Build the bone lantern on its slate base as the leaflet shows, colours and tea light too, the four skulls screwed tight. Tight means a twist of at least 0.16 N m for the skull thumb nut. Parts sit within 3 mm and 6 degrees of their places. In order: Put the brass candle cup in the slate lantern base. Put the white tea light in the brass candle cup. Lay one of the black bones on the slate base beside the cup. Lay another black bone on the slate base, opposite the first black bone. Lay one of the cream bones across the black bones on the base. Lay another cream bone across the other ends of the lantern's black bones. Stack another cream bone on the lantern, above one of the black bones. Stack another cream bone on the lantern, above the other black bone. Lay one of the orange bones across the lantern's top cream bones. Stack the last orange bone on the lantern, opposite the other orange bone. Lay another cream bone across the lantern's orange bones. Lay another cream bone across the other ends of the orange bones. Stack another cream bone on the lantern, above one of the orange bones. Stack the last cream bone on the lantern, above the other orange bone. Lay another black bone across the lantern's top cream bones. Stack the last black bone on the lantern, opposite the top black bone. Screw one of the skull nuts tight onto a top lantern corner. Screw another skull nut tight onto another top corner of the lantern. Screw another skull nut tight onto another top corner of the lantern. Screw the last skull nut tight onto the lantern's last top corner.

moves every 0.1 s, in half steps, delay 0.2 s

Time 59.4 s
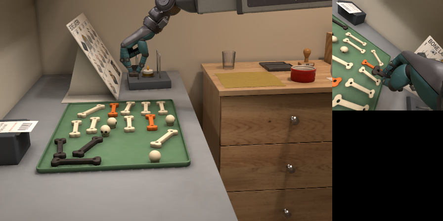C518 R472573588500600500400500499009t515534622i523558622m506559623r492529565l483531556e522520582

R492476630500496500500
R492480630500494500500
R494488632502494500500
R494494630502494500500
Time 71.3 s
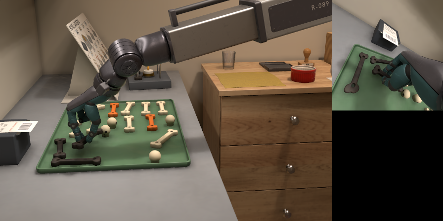C518 R448595494500600500405500531009t515536621i523560622m506560623r492529568l483531559e499539496

R522468590500492500500
R528476610500492500500
R530476621500490500500
R530478625500490500500
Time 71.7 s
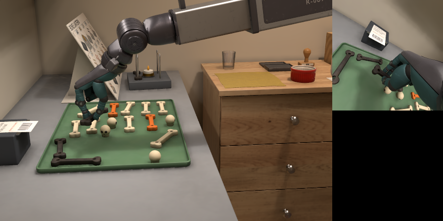C518 R452587511500600500404500526009t515536621i523560622m506560623r492529565l483531556e505532511

R532478625502490500500
R532478627502490500500
R532476627500490500500
R530478623500490500500
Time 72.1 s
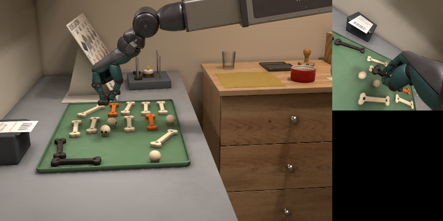C518 R460582541500600500402500518009t515536621i523560622m506560623r492529565l483531556e512528535

R532478625502490500500
R532478627502490500500
R532476627500490500500
R530476627500490498500
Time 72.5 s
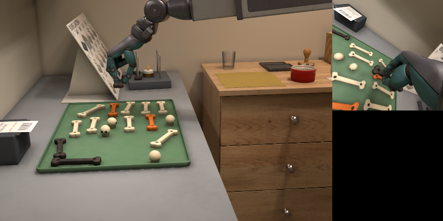C518 R466577564499600500401499511009t515536621i523560622m506560623r492529565l483531556e518524558

R530478625502490498500
R532480623502490500500
R532478625500490500500
R532476627500490500500
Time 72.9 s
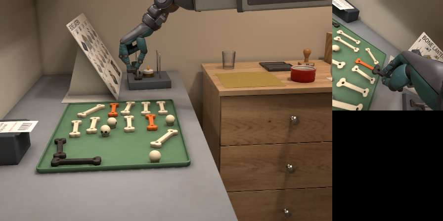C518 R473573590500600500400500503009t515536621i523560622m506560623r492529565l483531556e523520582

R530478625502490500500
R532484625502490500500
R532490625500490498500
R532494627500490498500
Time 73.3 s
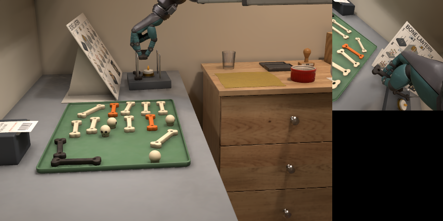C518 R479568617499600500400499496009t515536621i523560622m506560623r492529565l483531556e527516607

R530498625502490500500
R528504616502490500500
R526508602500492500500
R519510578500494500500
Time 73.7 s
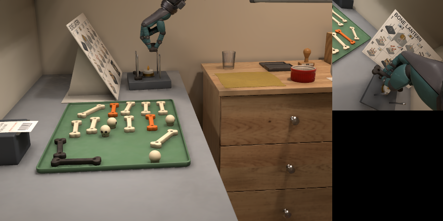C518 R486568643500600500401500488009t515536621i523560622m506560623r492529565l483531556e531516632

R513510554
R506506528502498498500
hold
hold
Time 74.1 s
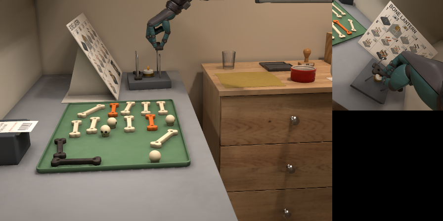C518 R489570655500600499401500484009t515536621i523560622m506560623r492529565l483531556e533518645

hold
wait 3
R498500498
hold
hold
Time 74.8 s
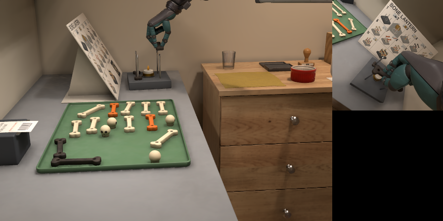C518 R489570655500600500401500484009t515536621i523560622m506560623r492529565l483531556e532517644

hold
R500510500
R500518500
R500516500t500508497i500496499r500500498
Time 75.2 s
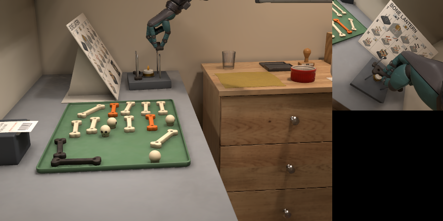C518 R489570655500600500401500484009t515536621i523560622m506560623r492529565l483531556e532518644

R500512500
R500510500
R500510500
R500510500
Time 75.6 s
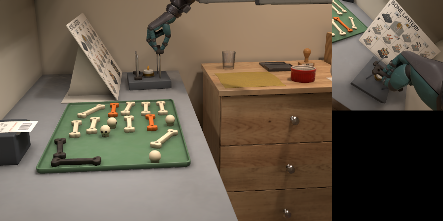C518 R489574655500600500401500484009t515535621i524560622m506560623r492529564l483531556e533521644

R500510500
hold
hold
hold
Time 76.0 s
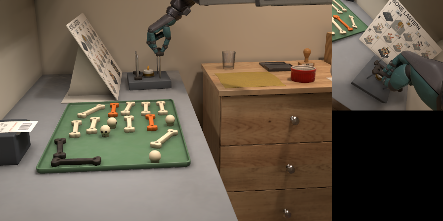C518 R490575655500600500401500484009t515536621i524560622m506560623r492529564l483531556e533522644

R498522500
R498546502500500502500
R500564502498500512500
R504572502496502520500
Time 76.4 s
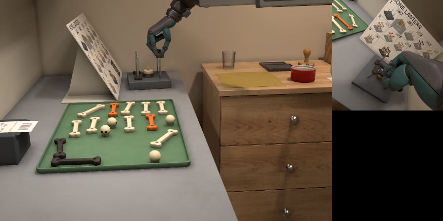C518 R489580655500600500401500484009t515536621i524560622m506560623r492529564l483531556e533526644

R504566502496502520500t501508498
R504552502498500514500t501506498i499497499m500496498
R502538500t500502500i500499500m500499500r500500499
R500530500500500502500t499500500i500501500m500501500r500500499
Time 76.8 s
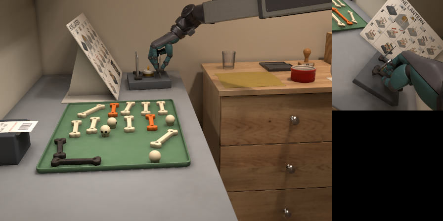C518 R490593655487599498402487485009t515535622i524560622m506560623r492529564l483531556e538541645

R500516500t500499500r499500500
R500508500t500499499i500501500m500501500r499500500
Ri500501500m500502500r500501500
Rt500498500i500502500r501500500
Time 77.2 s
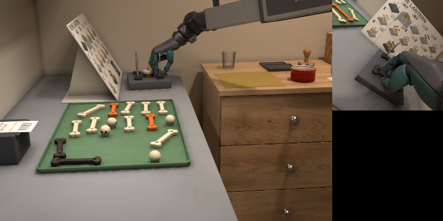C518 R490597654486599498402486485012t515534621i524561623m506561623r492529564l483531556e539545645

Ri500501500m500502500
R498502502m500502500
Ri500499500m500502500
R502498502m500503500
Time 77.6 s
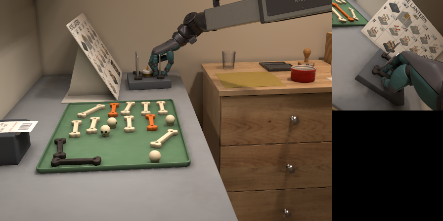C518 R490597655486599499402486485014t515533622i524563623m506562622r493529564l483531556e539545645

R504490502r499500499
R502468502m500501501
R500444502m500499501
R500420500m500499500
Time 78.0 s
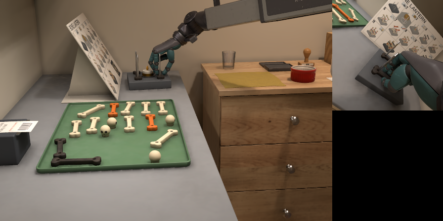C518 R491592655486599498402486485015t515532622i524562623m506564623r492529564l483531556e539542645

R500406498t500499500i500501500r500500503l500500502
R498408490r500501506l500500508
R496424480t500498500i500502500m500501500l500500506
R491454456500502498500t500498500i500503500m500502500r499503507l500501509
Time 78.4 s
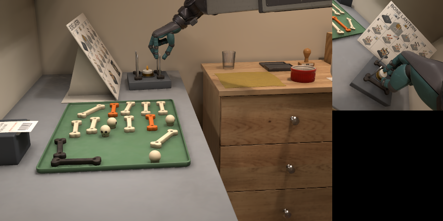C518 R490574654486599498402486485016t515532622i524562623m506563622r492529568l483531561e540526644

R489478432500502496500r499502507l500501505
R484502406500502496500r499501506l500501505
R482520388500504496500r500500504
R480534382500504496500r500500502l500501502
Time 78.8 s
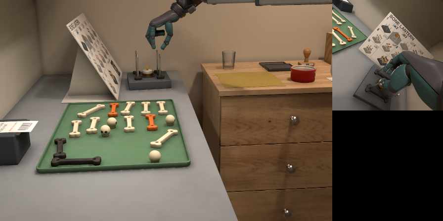C518 R488570638489599499402489487020t515530622i524565623m506565623r491531576l482532567e538520631

R480542380500504494500l500501502
R480546382500504494500l500501503
R480546382500504494500
R480544382
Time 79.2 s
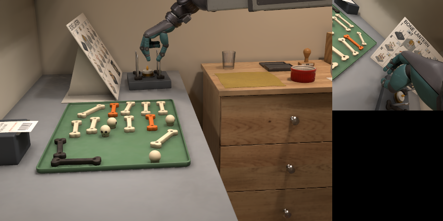C518 R485578615492600499401492490020t515530622i524565623m506565623r491531578l482533569e535526607

R480544384500502496500l500500501
R482544384500504494500
R480544384498504494500
R482542392498502496500
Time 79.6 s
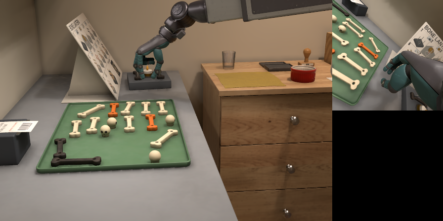C518 R480589587497600500400497493020t515530622i524565623m506565623r491531579l482533570e532533584

R484536406500502496500
R489528428
R491518450498502498500
R496510476
